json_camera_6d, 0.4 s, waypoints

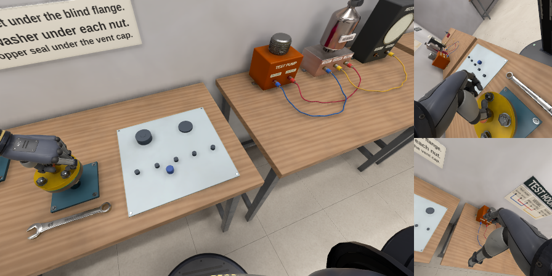R 215 -255 320, 0 61 79, -17 -78 60, 96, tips 15 -12 123, 21 106 124, 4 106 125, -13 107 122, -28 104 102. L -400 88 534, -1 53 85, -99 11 -8, 14, tips 17 -27 106, 17 -67 108, 6 -44 74, -10 -41 65, -21 -39 59. Camera 607, 0 -61 -79
{"right": {"position": [0.215, -0.255, 0.320], "rotation": [-0.985, 0.135, -0.104, -0.170, -0.780, 0.602], "gripper": 0.096, "thumb": [0.015, -0.012, 0.123], "index": [0.021, 0.106, 0.124], "middle": [0.004, 0.106, 0.125], "ring": [-0.013, 0.107, 0.122], "little": [-0.028, 0.104, 0.102]}, "left": {"position": [-0.400, 0.088, 0.534], "rotation": [0.140, 0.839, -0.526, -0.990, 0.112, -0.085], "gripper": 0.014, "thumb": [0.017, -0.027, 0.106], "index": [0.017, -0.067, 0.108], "middle": [0.006, -0.044, 0.074], "ring": [-0.010, -0.041, 0.065], "little": [-0.021, -0.039, 0.059]}}

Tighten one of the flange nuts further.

{"right": {"position": [0.215, -0.255, 0.321], "rotation": [-0.985, 0.135, -0.105, -0.171, -0.780, 0.602], "gripper": 0.096, "thumb": [0.015, -0.012, 0.123], "index": [0.021, 0.106, 0.124], "middle": [0.004, 0.106, 0.125], "ring": [-0.013, 0.107, 0.122], "little": [-0.028, 0.104, 0.102]}, "left": {"position": [-0.399, 0.080, 0.522], "rotation": [-0.224, 0.804, -0.551, -0.975, -0.178, 0.136], "gripper": 0.014, "thumb": [0.017, -0.026, 0.106], "index": [0.017, -0.067, 0.108], "middle": [0.006, -0.043, 0.074], "ring": [-0.010, -0.040, 0.066], "little": [-0.021, -0.039, 0.060]}}
